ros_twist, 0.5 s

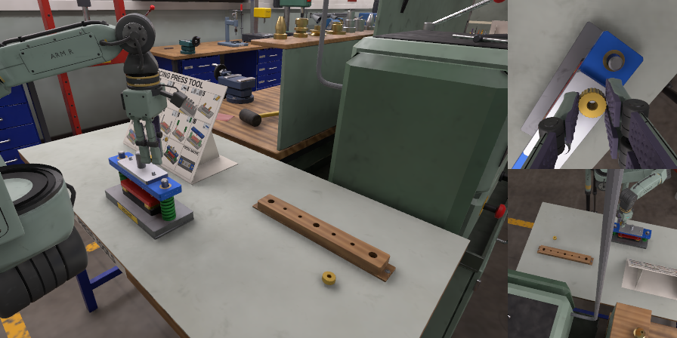R 517 168 180, 1 -1 -100, -83 -55 0, 23. Base. Camera 198 -429 485, 65 60 -47, 68 -73 2

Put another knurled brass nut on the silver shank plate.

twist: {linear: {x: -0.007, y: 0.017, z: -0.029}, angular: {x: 0.00, y: 0.01, z: 0.02}}
gripper: {position: 0.000}
cmd_vel: {linear: {x: 0.000, y: 0.000}, angular: {z: 0.000}}
